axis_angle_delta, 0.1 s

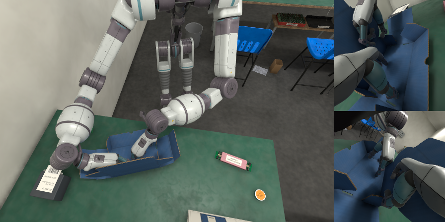R 687 -415 81, 21 19 -96, 4 98 20, 28, tips 27 25 133, 24 92 135, 9 54 93. L 608 -297 21, 1 0 -100, -68 74 0, 69, tips 21 3 154, 20 -118 155, 8 -54 86. Base. Camera 897 -194 930, -50 6 -86, 15 99 -2

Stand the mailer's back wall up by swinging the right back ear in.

right position: -0.7 -0.1 -1.0; rotation: 0.75 -0.49 -0.45 1.1; gripper: 2.8; thumb: 0.3 -0.1 0.1; index: 0.0 0.0 0.0; middle: 0.0 0.0 0.0
left position: 0.0 0.2 -1.7; rotation: 0.94 0.34 0.04 0.6; gripper: 5.4; thumb: 0.1 -0.4 0.1; index: 0.1 0.3 0.1; middle: 0.1 -0.1 -0.1
base: 0.0 0.0 0.0
